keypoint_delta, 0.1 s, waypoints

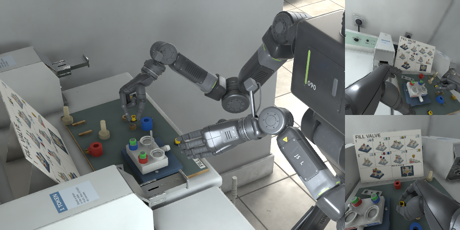R -154 1044 1431, 3 77 -64, -100 0 -5, 2, tips 15 34 124, 16 57 125, 7 44 64, -10 42 58, -22 41 52. L 43 926 1186, -43 57 69, 85 0 53, 96, tips 15 12 123, 21 -106 124, 4 -106 125, -13 -107 122, -28 -104 102. Base. Camera 1141, -2 59 81, 100 3 0

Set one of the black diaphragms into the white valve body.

R549494431475499497484499502t500506498i501494498m500500500r500500500l500500500 L501501499497499501498499500 B500500500
